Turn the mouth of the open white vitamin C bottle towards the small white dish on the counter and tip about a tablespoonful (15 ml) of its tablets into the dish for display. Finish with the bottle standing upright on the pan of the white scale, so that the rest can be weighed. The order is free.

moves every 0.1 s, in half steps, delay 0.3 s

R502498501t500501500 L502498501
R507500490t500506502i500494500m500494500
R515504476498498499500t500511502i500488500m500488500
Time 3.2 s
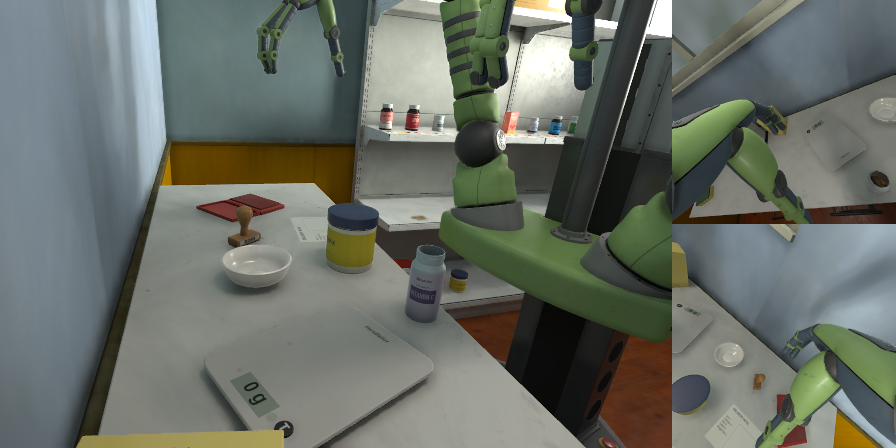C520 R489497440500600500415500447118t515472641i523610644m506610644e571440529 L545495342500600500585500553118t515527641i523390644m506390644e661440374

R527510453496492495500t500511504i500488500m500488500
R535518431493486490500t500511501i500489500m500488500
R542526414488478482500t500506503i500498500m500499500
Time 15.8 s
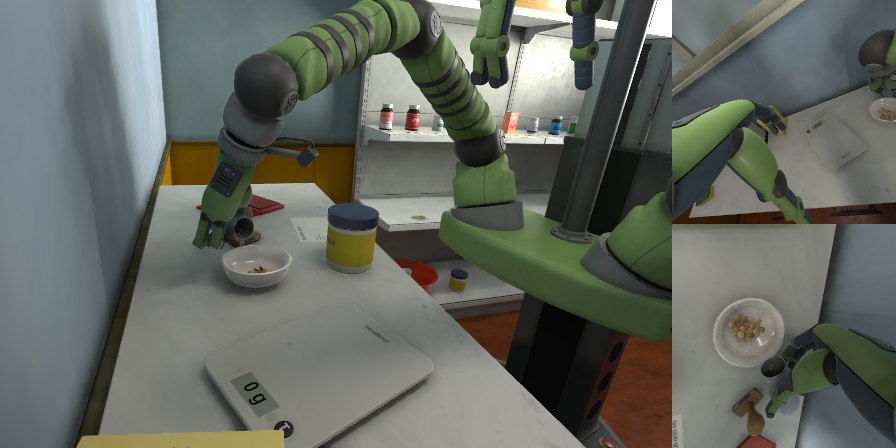C520 R462558407488567573457563435050t515508647i523573644m506573644e531477457 L545495341500600500585500553118t515527641i523390644m506390644e662440374

R482488519464500461500
R479484522467502464500
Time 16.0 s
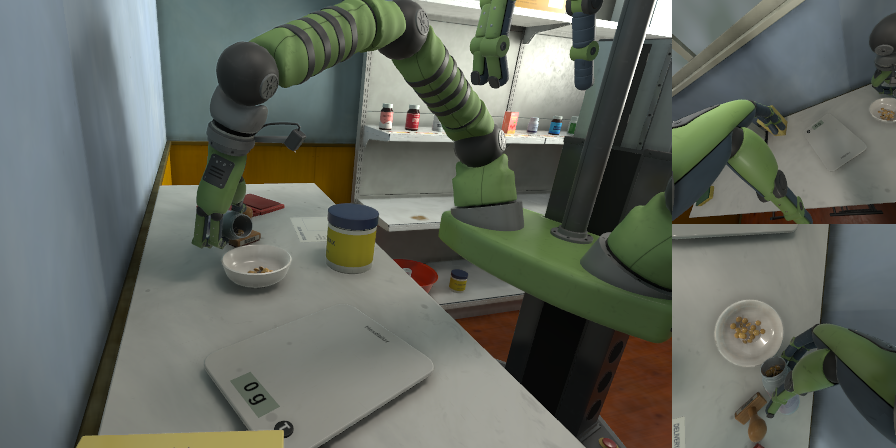C520 R461559407496575566464561429050t515508647i523573644m506573644e527477462 L545495341500600500585500553118t515527641i523390644m506390644e662440374

R479484522471502469500
R483486520477500474500
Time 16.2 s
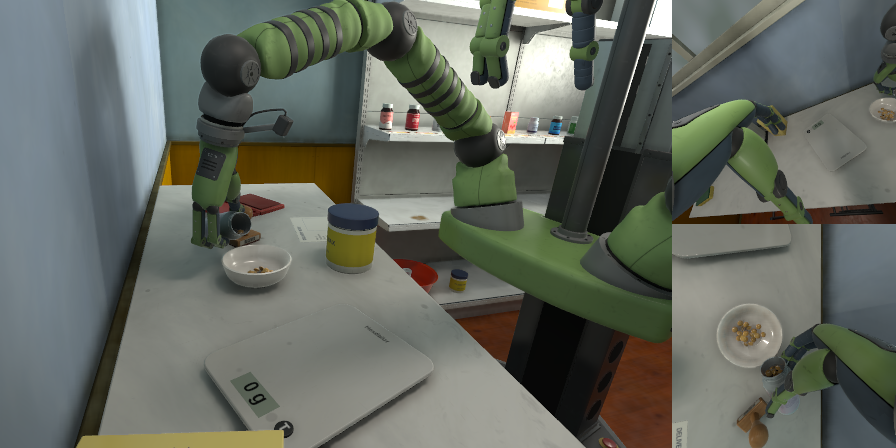C520 R461559408504581558471557423050t515508647i523573644m506573644e523479467 L545495341500600500585500553118t515527641i523390644m506390644e662440374

R486490517481500479500
hold
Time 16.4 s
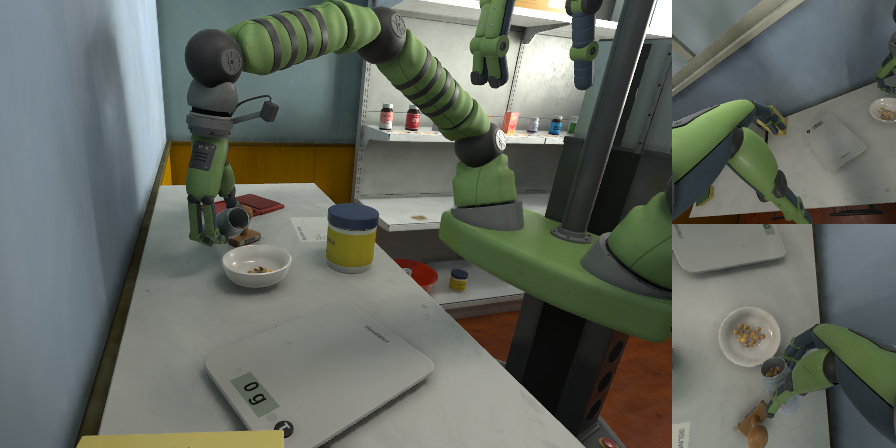C520 R460558409512585550476552418050t515508647i523573644m506573644e520481471 L545495341500600500585500553118t515527641i523390644m506390644e662440374

hold
hold
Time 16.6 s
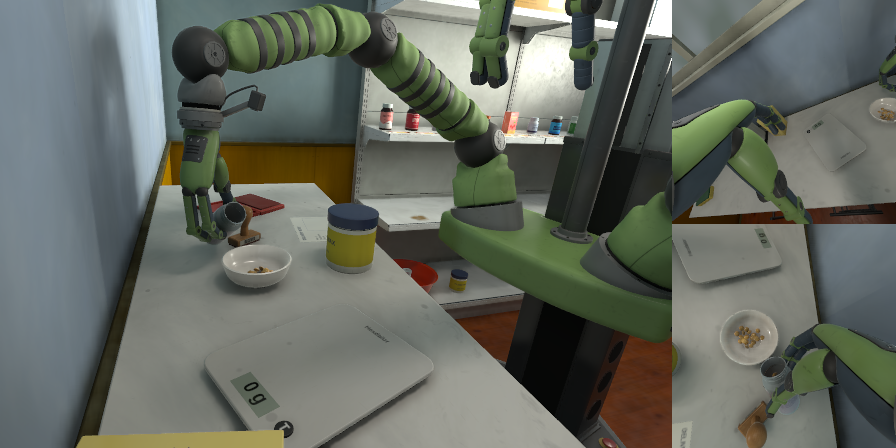C520 R459557410518587545479548415050t515508647i523573644m506573644e517483473 L545495341500600500585500553118t515527641i523390644m506390644e662440374

hold
hold
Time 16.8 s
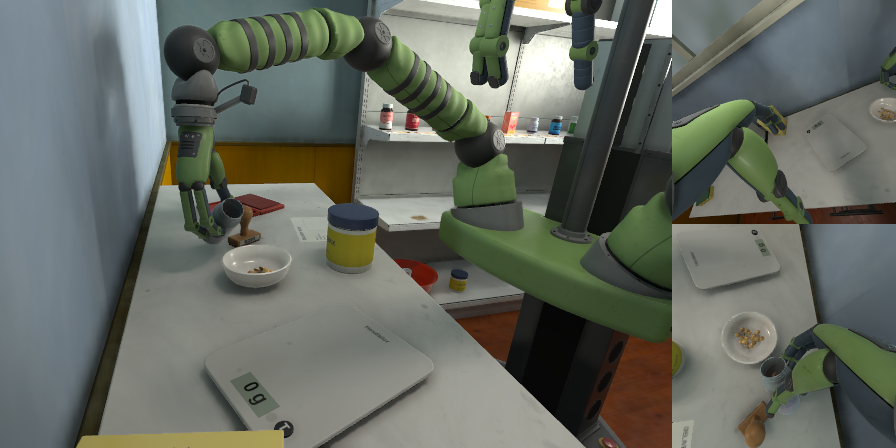C520 R458557411522588542481546413050t515508647i523573644m506573644e516484474 L545495341500600500585500553118t515527641i523390644m506390644e662440374

hold
hold
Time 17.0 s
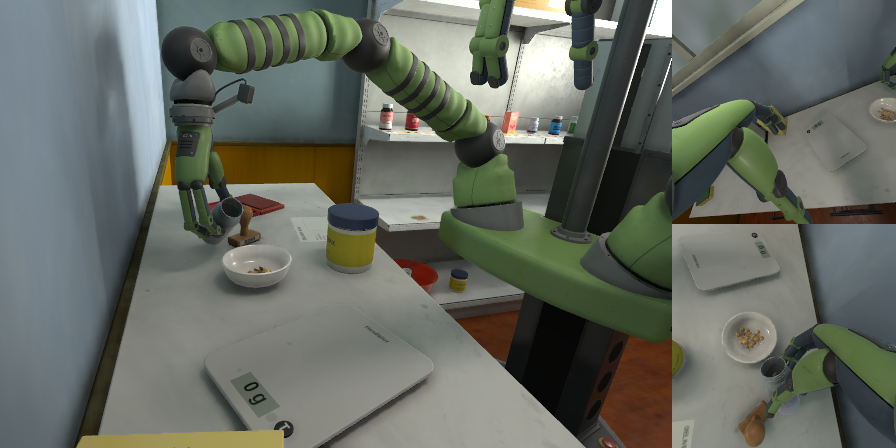C520 R458557411522588541481546413050t515508647i523573644m506573644e516484474 L545495341500600500585500553118t515527641i523390644m506390644e662440374

hold
R509484491495500494500
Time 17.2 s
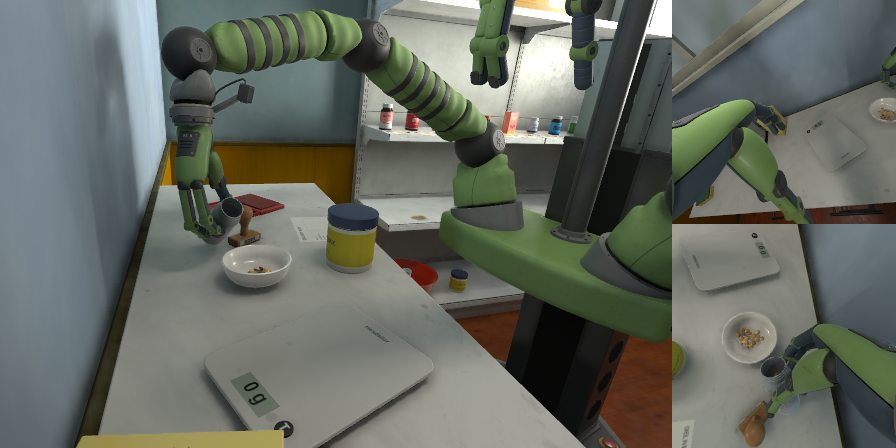C520 R458557411522588541481546413050t515508647i523573644m506573644e516484474 L545495341500600500585500553118t515527641i523390644m506390644e662440374

R516470482488502486500
R527456465481502479500
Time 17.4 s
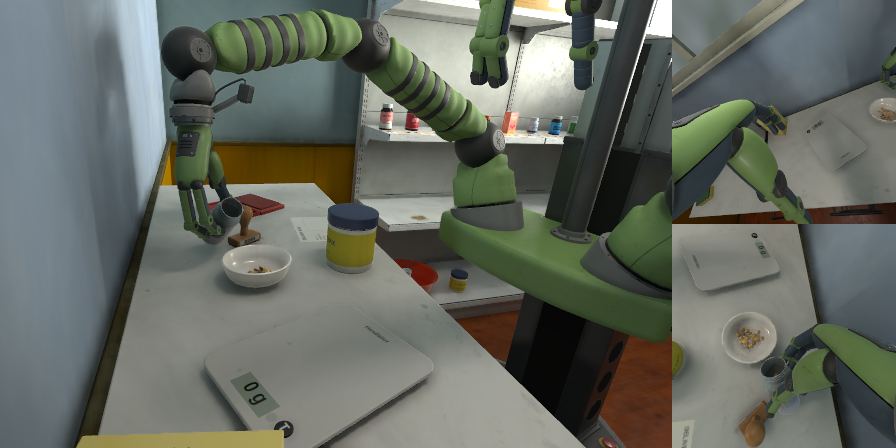C520 R458557411522588541481546413050t515508647i523573644m506573644e516484474 L545495341500600500585500553118t515527641i523390644m506390644e662440374

R537448455474504474500
R547444442471508469500
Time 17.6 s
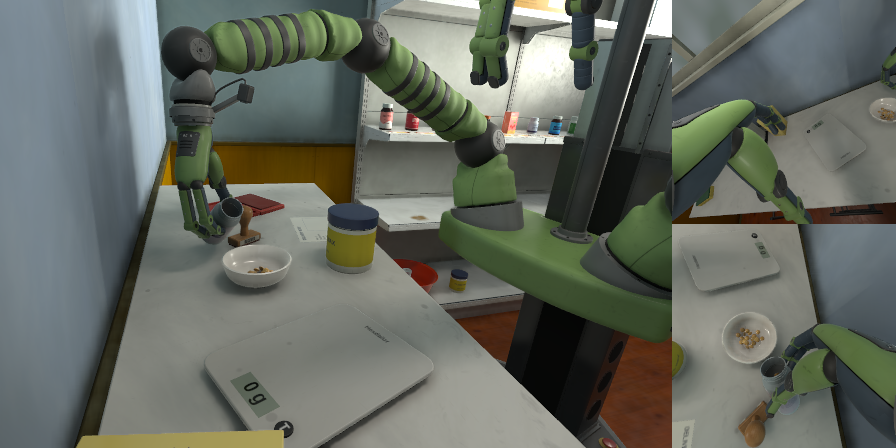C520 R458556410524588540481545413050t515508647i523573644m506573644e516484474 L545495341500600500585500553118t515527641i523390644m506390644e662440374

R554444433467510467500
R561450426464510464500
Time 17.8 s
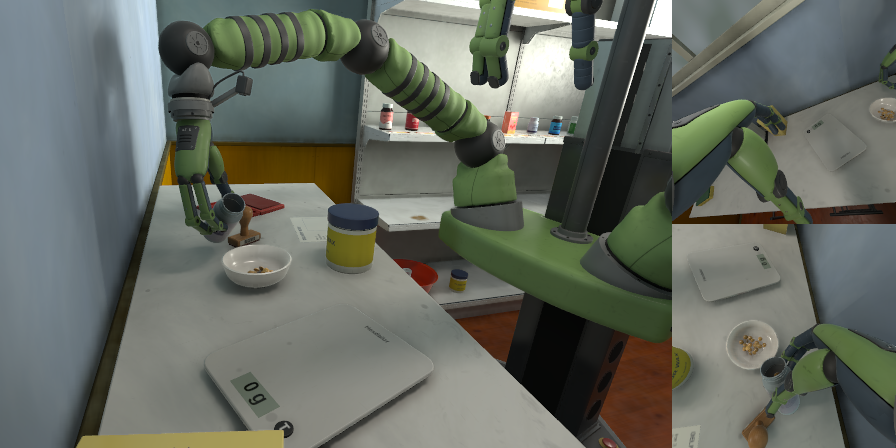C520 R460553407529589536483541410050t515508647i523573644m506573644e515485474 L545495341500600500585500553118t515527641i523390644m506390644e662440374

R566456419464510464500
R568464416463512466500
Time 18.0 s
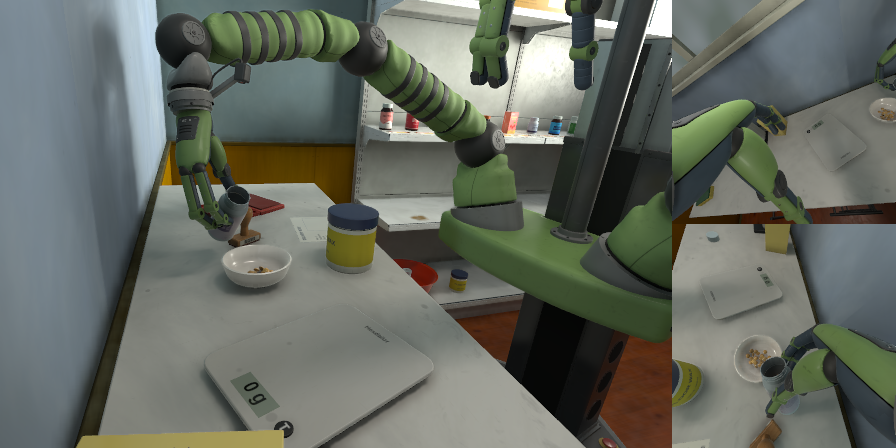C520 R463550403534589530484537408050t515508647i523573644m506573644e515486475 L545495341500600500585500553118t515527641i523390644m506390644e662440374

R569472414463512466500
R570480413462512468500
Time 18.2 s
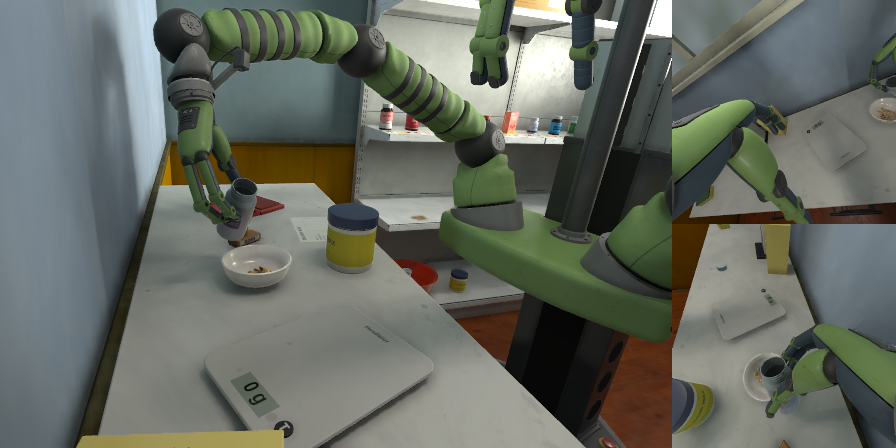C520 R469545395545587518485527405050t515508647i523573644m506573644e514487475 L545495341500600500585500553118t515527641i523390644m506390644e662440374

R570488413461510469500
R575496409464512474500e485518514
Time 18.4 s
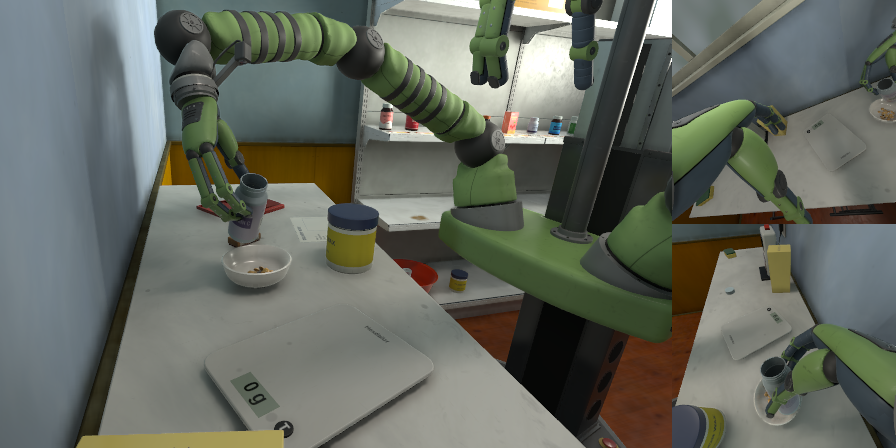C520 R475542388554584508484520403050t515508647i523573644m506573644e513488476 L545495341500600500585500553118t515527641i523390644m506390644e662440374

R579502404470512481500
R584510400477514488500
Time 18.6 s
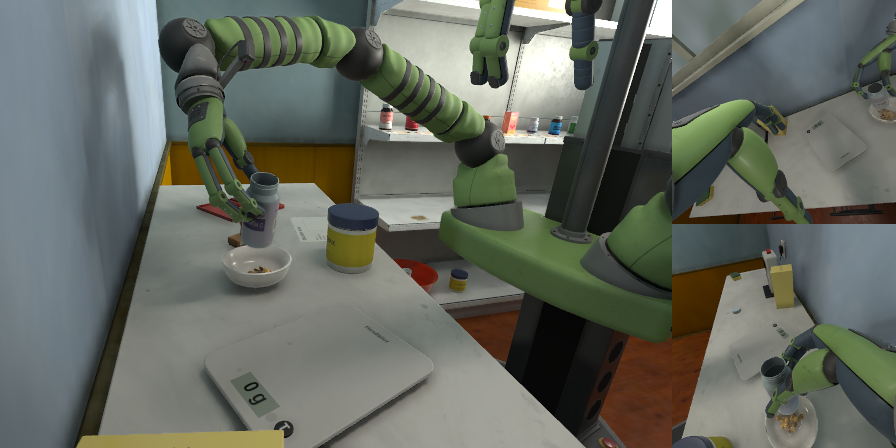C520 R481541380561579498483511402050t515508647i523573644m506573644e512489477 L545495341500600500585500553118t515527641i523390644m506390644e662440374

R585520399485514494500
R583536402488516499500
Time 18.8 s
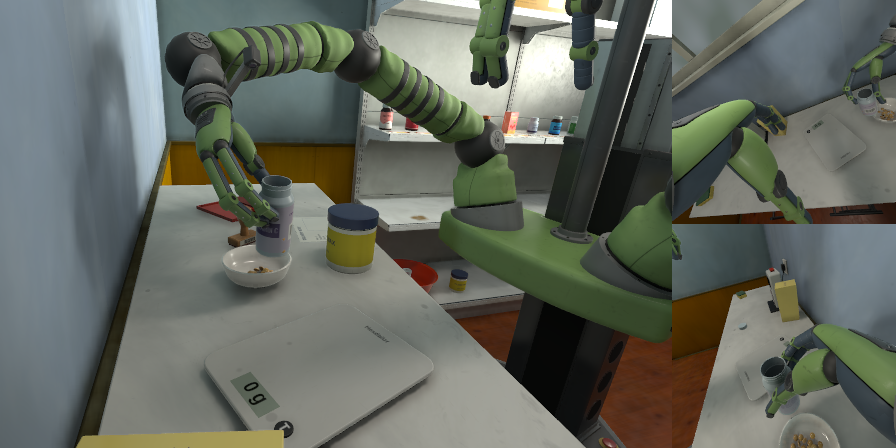C520 R486540372566574489481503402050t515508647i523573644m506573644e511490478 L545495341500600500585500553118t515527641i523390644m506390644e662440374

R578552408492514501500
R563566427494512501500
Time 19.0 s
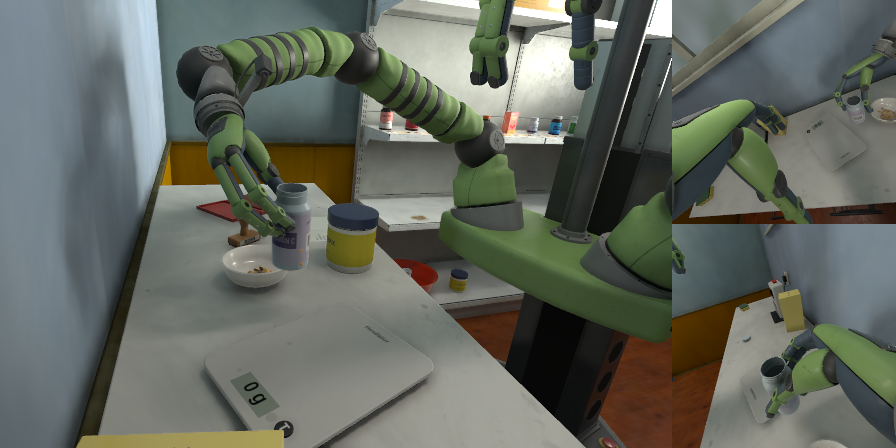C520 R493541364568571482477497403050t515508647i523573644m506573644e511490476 L545495341500600500585500553118t515527641i523390644m506390644e662440374

R547570445
R529564467
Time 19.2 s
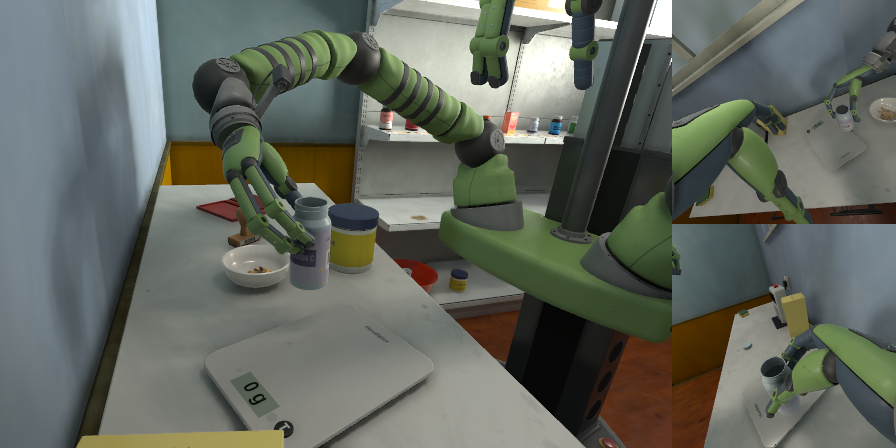C520 R499544356567571478473495404050t515508647i523573644m506573644e512491474 L545495341500600500585500553118t515527641i523390644m506390644e662440374

R517552483499502502500
R507532493
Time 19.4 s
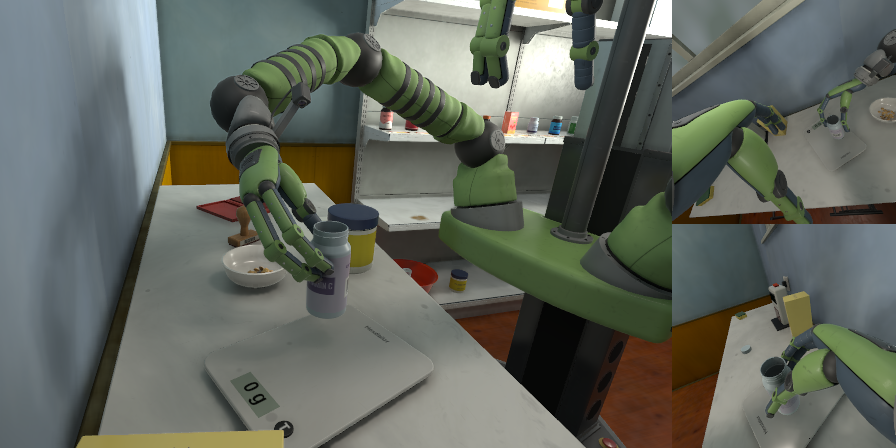C520 R504549349566570475470494405050t515508647i523573644m506573644e512493471 L545495341500600500585500553118t515527641i523390644m506390644e662440374

R504516498
hold
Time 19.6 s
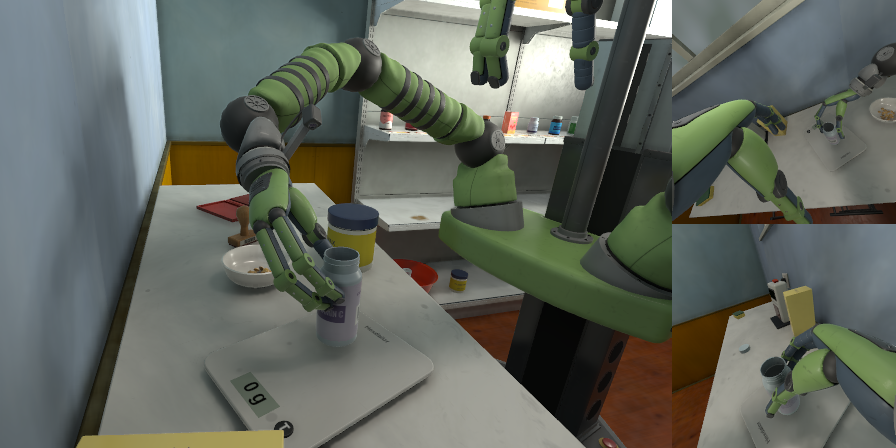C520 R506554347566570474470493405050t515508647i523573644m506573644e512495470 L545495341500600500585500553118t515527641i523390644m506390644e662440374

hold
hold
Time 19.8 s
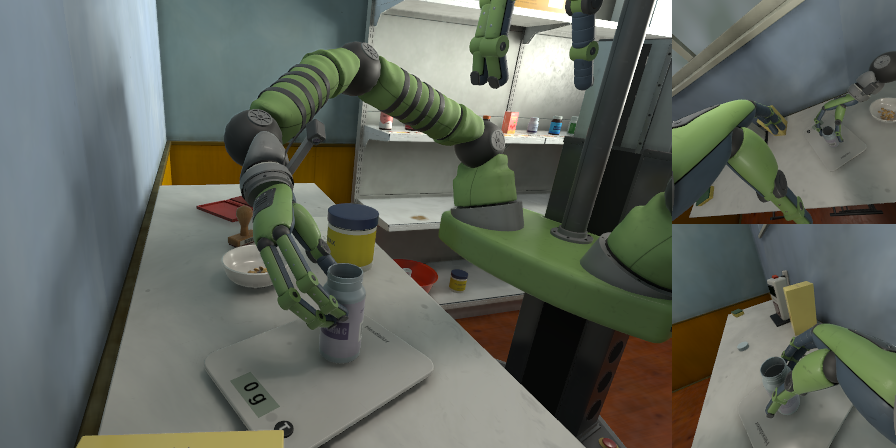C520 R506557346566571473469493405050t515508647i523573644m506573644e511496470 L545495341500600500585500553118t515527641i523390644m506390644e662440374

hold
hold
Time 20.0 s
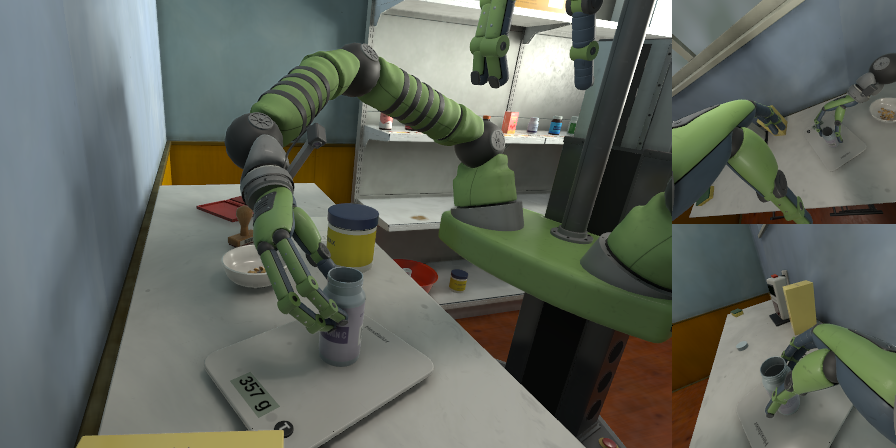C520 R507557346566571473469493405050t516508647i523573644m506573644e511496470 L545495341500600500585500553118t515527641i523390644m506390644e662440374

hold
hold
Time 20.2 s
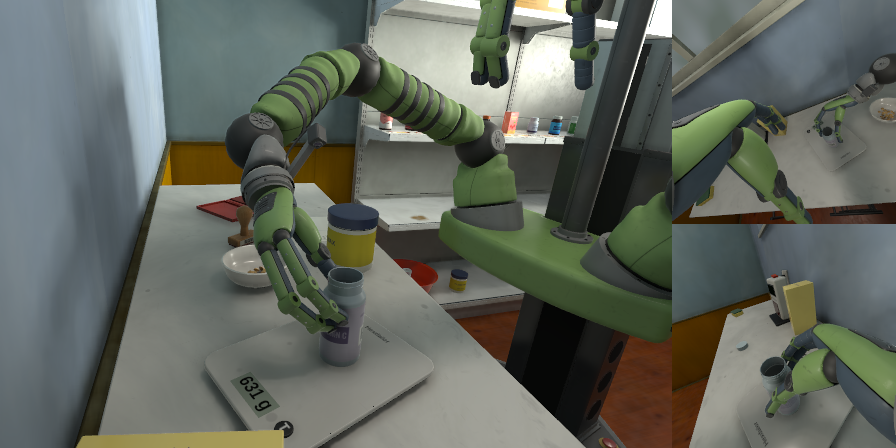C520 R507557346566571473469493405050t516508647i523573644m506573644e511496470 L545495341500600500585500553118t515527641i523390644m506390644e662440374

hold
hold
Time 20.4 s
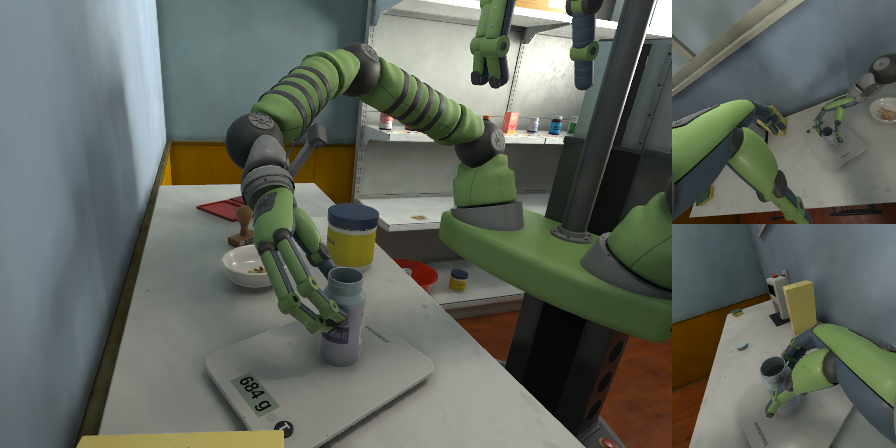C520 R507557346566571473469493405050t516508647i523573644m506573644e512496470 L545495341500600500585500553118t515527641i523390644m506390644e662440374

hold
hold
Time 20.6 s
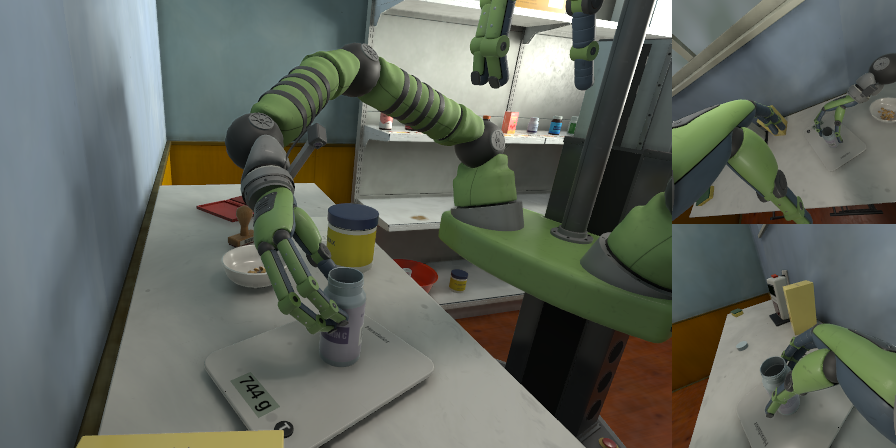C520 R507557346566571473469493405050t516508647i523573644m506573644e512496470 L545495341500600500585500553118t515527641i523390644m506390644e662440374

Rt499513501
hold
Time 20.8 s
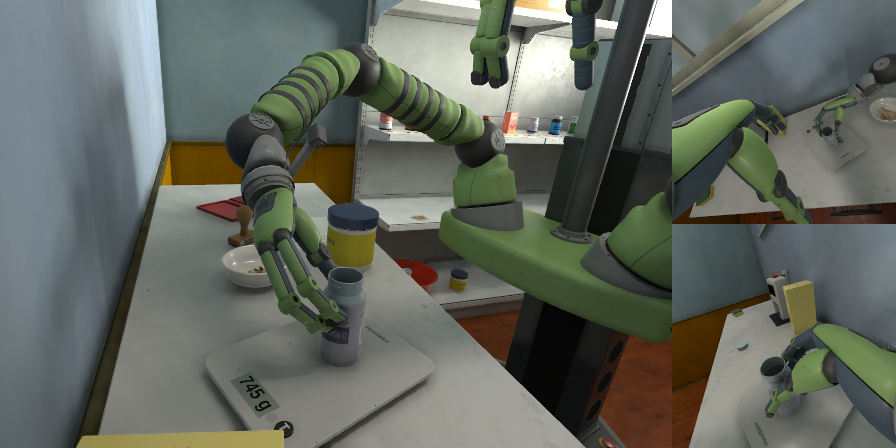C520 R507557346566571473469493405050t516508647i523573644m506573644e512496470 L545495341500600500585500553118t515527641i523390644m506390644e662440374

hold
hold
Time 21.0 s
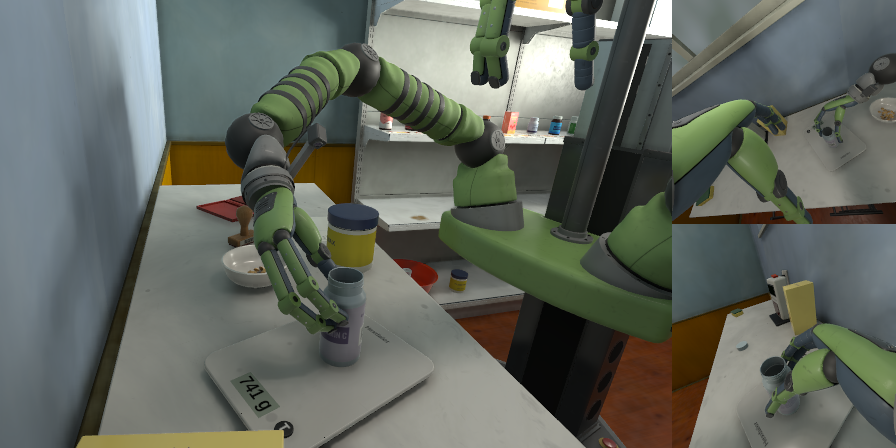C520 R507557346566571473469493405050t516508647i523573644m506573644e512496470 L545495341500600500585500553118t515527641i523390644m506390644e662440374

hold
hold
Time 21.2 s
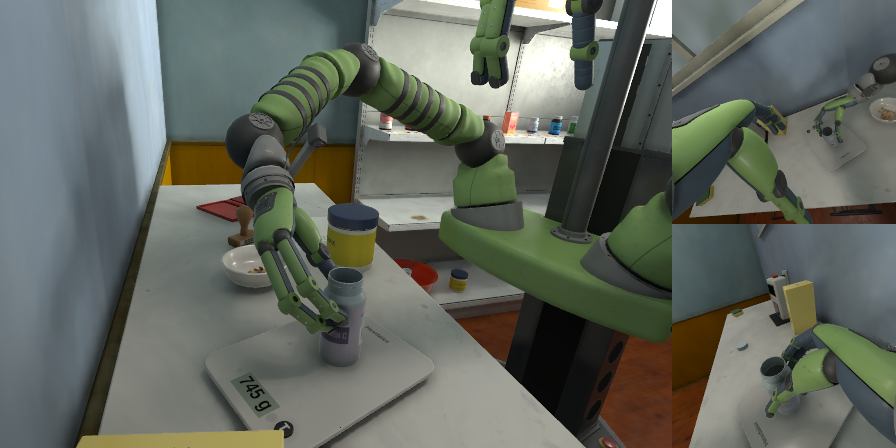C520 R507557346566571473469493405050t516508647i523573644m506573644e512496470 L545495341500600500585500553118t515527641i523390644m506390644e662440374

hold
R500500503t499511500i499490497
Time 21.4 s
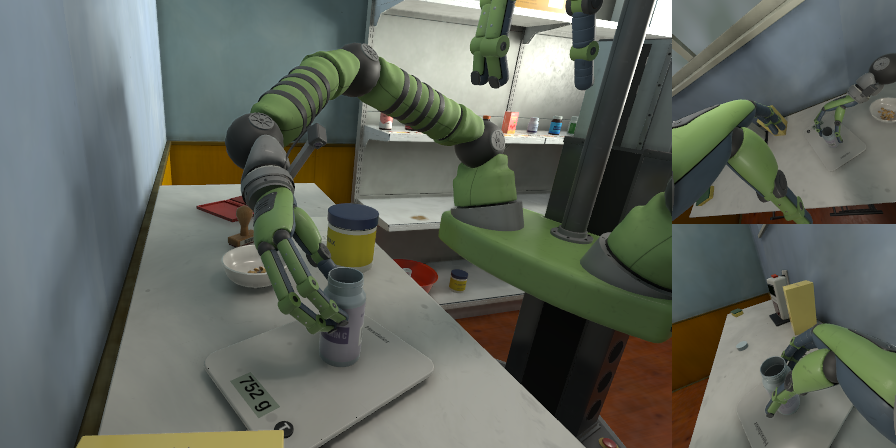C520 R507557346566571473469493405050t516508647i523573644m506573644e512496470 L545495341500600500585500553118t515527641i523390644m506390644e662440374

R499500504t499505500i500495499m500497499
Rt500500501i500501500m500501500
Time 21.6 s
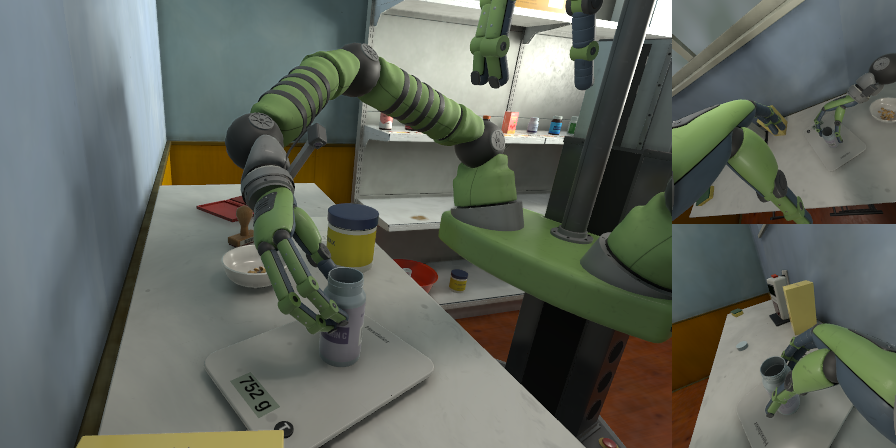C520 R507557346566571473469493405050t516508647i523573644m506573644e512496470 L545495341500600500585500553118t515527641i523390644m506390644e662440374

R498498503t500500501
R498498503t500499500i500501500m500501500
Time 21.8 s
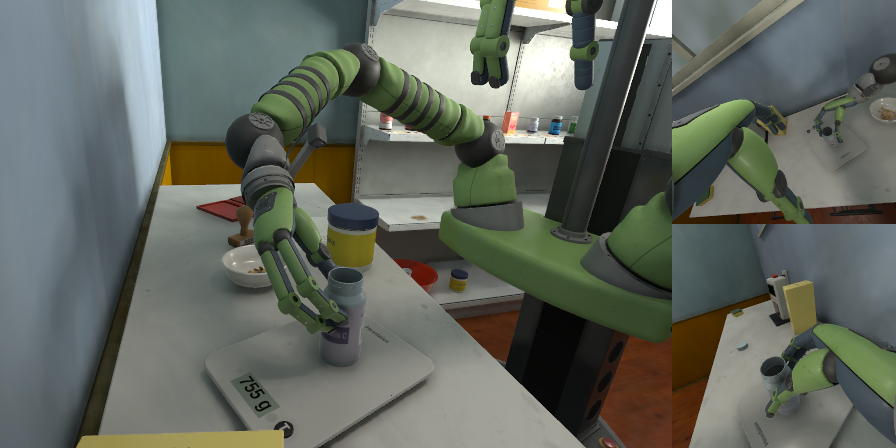C520 R507557346566571473469493405051t516507646i523573644m506573644e512496470 L545495341500600500585500553118t515527641i523390644m506390644e662440374

R495496504t500498500i500502500m500502500
R494494505t500496499i500504500m500504500
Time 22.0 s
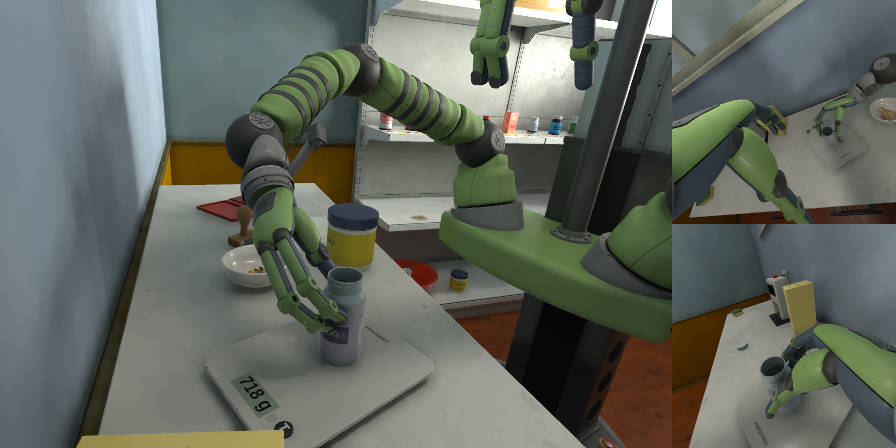C520 R506557346566571473469493405053t516507647i523574645m506574644e511496470 L545495341500600500585500553118t515527641i523390644m506390644e662440374

R488490506t500489497i500512499m500511499
R479484509t499484496i500515499m500515499
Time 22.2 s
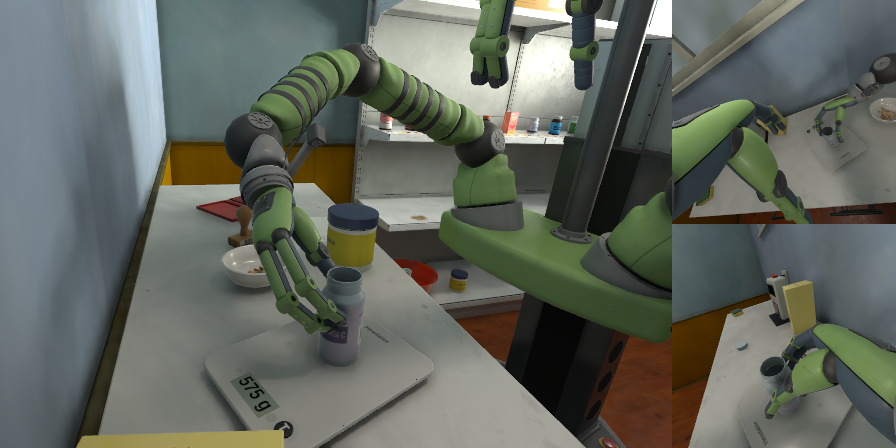C520 R506557346566571473469493405055t516506647i523575645m506575644e511496470 L545495341500600500585500553118t515527641i523390644m506390644e662440374

R470476511t499484499i500516499m500517499
R459466515t500490499m500511500
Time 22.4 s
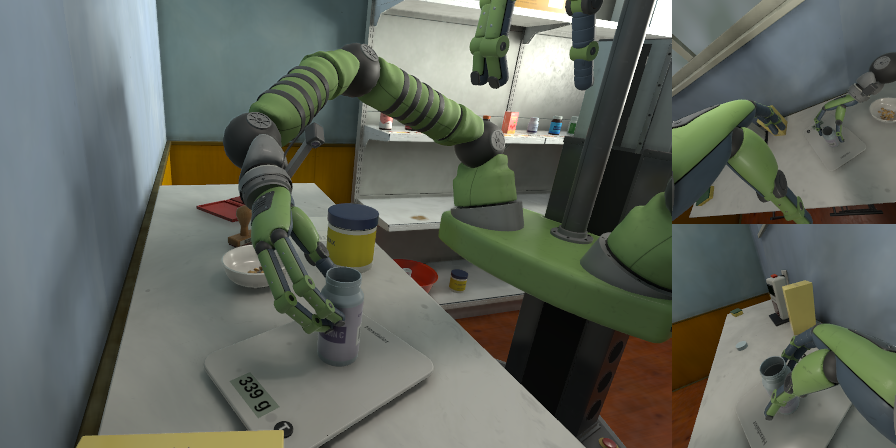C520 R506557346566571473469493405057t516505647i523577645m506576645e511496470 L545495341500600500585500553118t515527641i523390644m506390644e662440374

R453456518t500494500m500505500
R446444520
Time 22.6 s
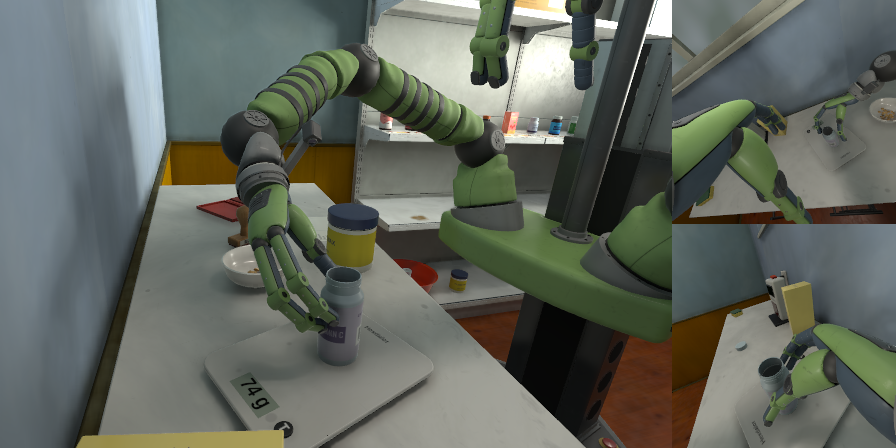C520 R504556347565571473469493405081t515493644i523589644m506588644e511496470 L545495341500600500585500553118t515527641i523390644m506390644e662440374

R443432521
R444426519
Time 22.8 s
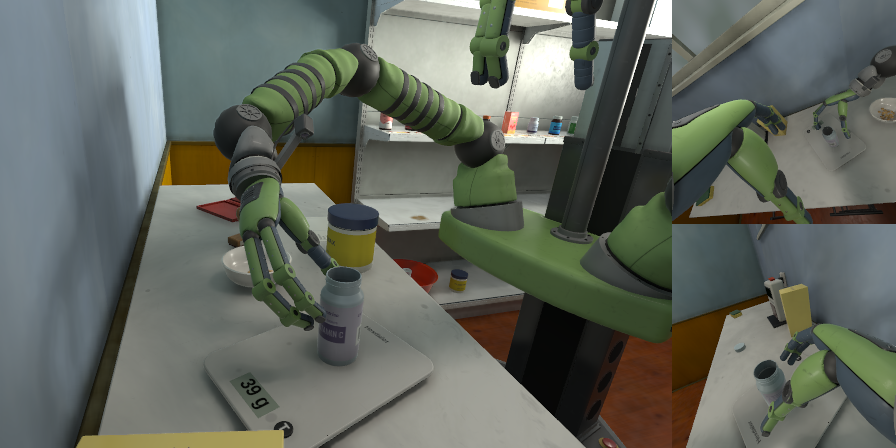C520 R501554348566571473469493405095t515486644i523595643m506596644e511496470 L545495341500600500585500553118t515527641i523390644m506390644e662440374

R450424518
R459430515
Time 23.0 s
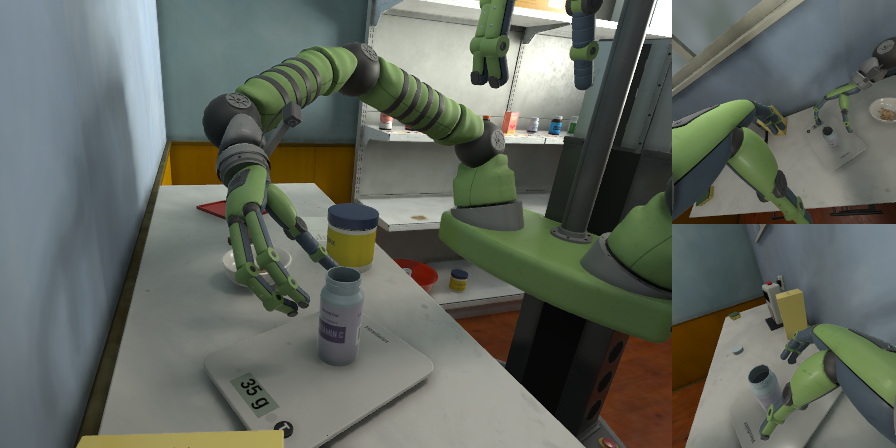C520 R496549349566571473469493405096t515485644i523596643m506596644e512495470 L545495341500600500585500553118t515527641i523390644m506390644e662440374

R469436512
R477448511
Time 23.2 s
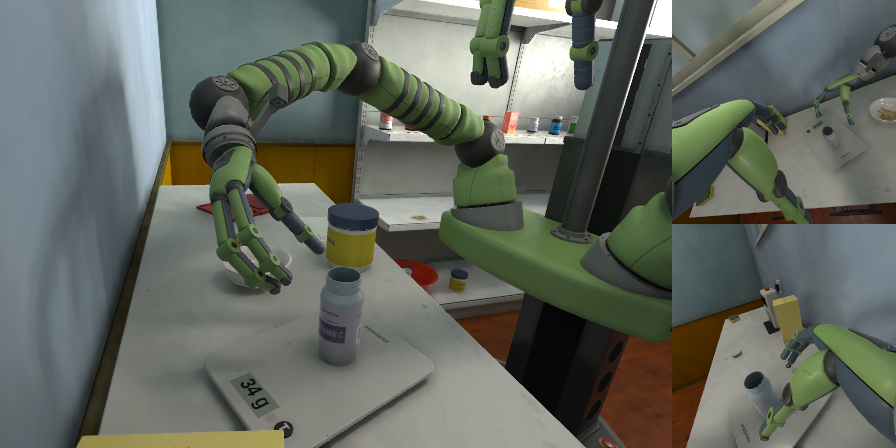C520 R492544351566571473469493405097t515484644i523596643m506596644e512495469 L545495341500600500585500553118t515527641i523390644m506390644e662440374

R484460508
R491474506
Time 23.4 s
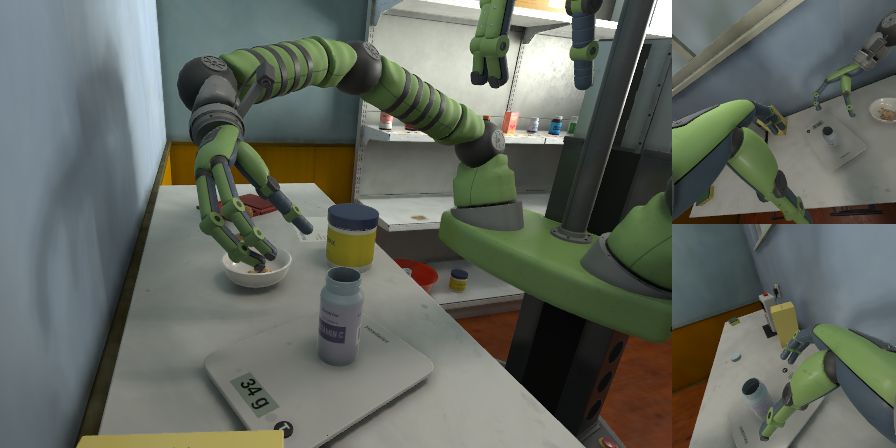C520 R488538352566571473469493405097t515484644i523596643m506596644e513495468 L545495341500600500585500553118t515527641i523390644m506390644e662440374

hold
hold
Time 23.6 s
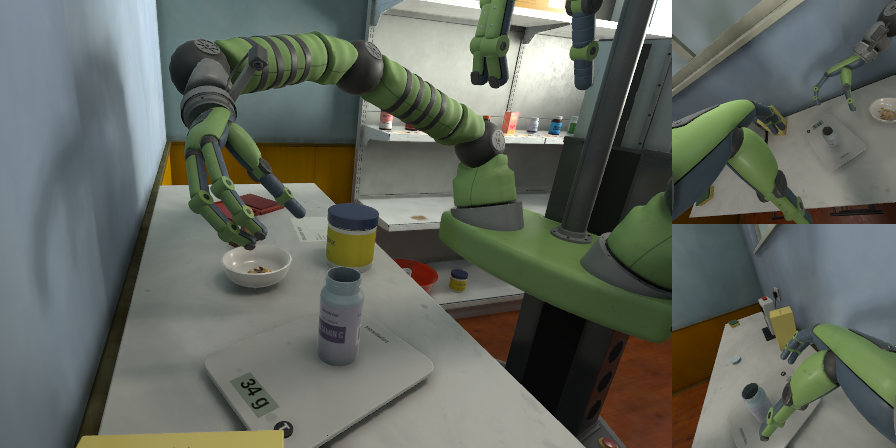C520 R487534352565571473469493405097t515484644i523596643m506596644e513494468 L545495341500600500585500553118t515527641i523390644m506390644e662440374

hold
hold
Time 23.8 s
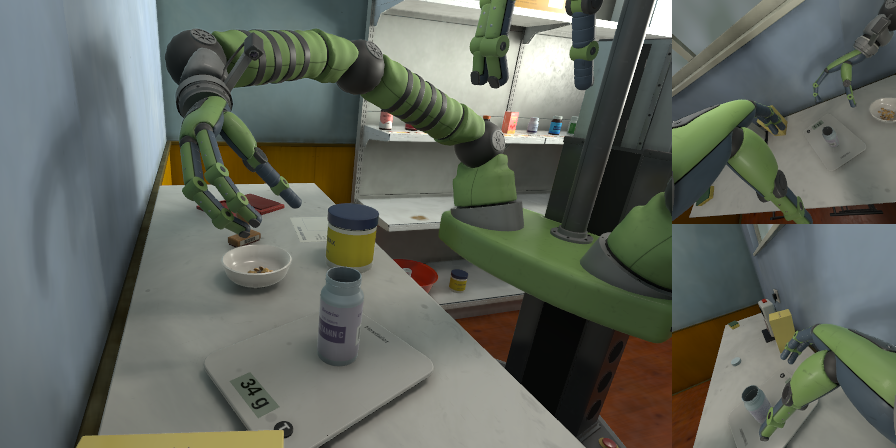C520 R486532353565571473469493405097t515484644i523596643m506596644e513494467 L545495341500600500585500553118t515527641i523390644m506390644e662440374

hold
hold
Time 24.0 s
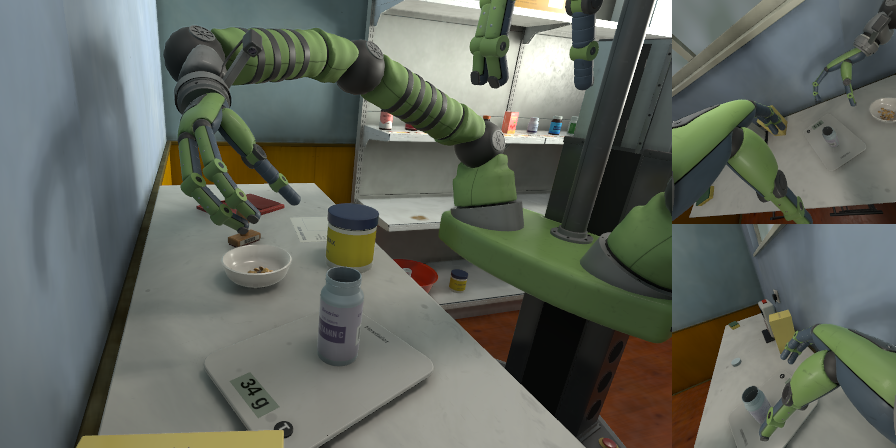C520 R486532353566571473469493405097t515485644i523596643m506596644e513494467 L545495341500600500585500553118t515527641i523390644m506390644e662440374

hold
hold
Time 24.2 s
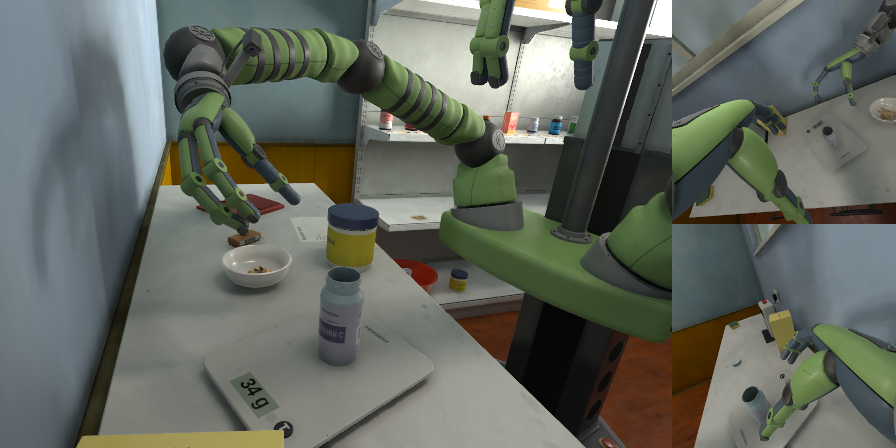C520 R486532353566571473469493405097t515484644i523596643m506596644e513494467 L545495341500600500585500553118t515527641i523390644m506390644e662440374

hold
hold
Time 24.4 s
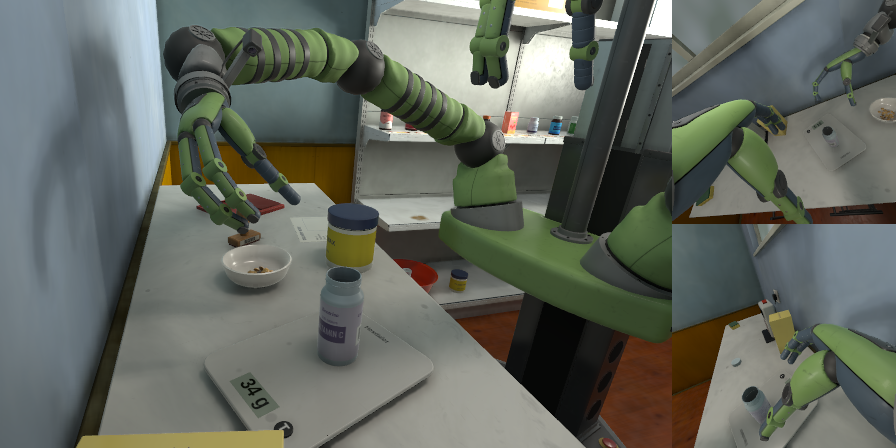C520 R486532353566571473469493405097t515485644i523596643m506596644e513494467 L545495341500600500585500553118t515527641i523390644m506390644e662440374

hold
hold
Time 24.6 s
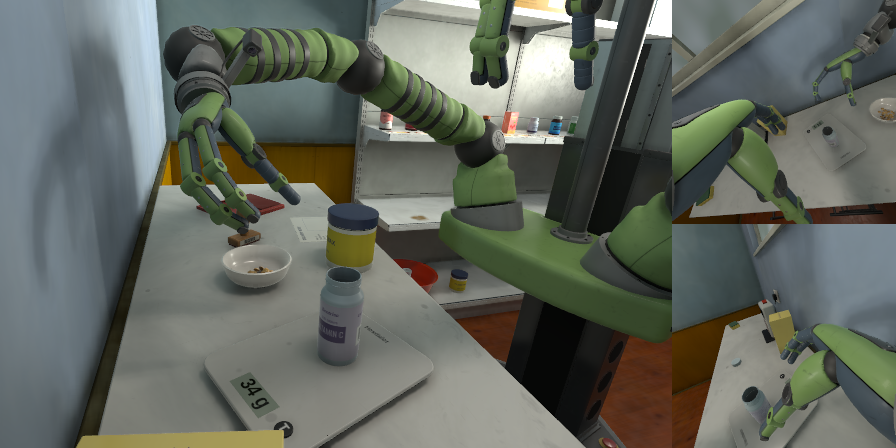C520 R486532353566571473469493405097t515485644i523596643m506596644e513494467 L545495341500600500585500553118t515527641i523390644m506390644e662440374

done
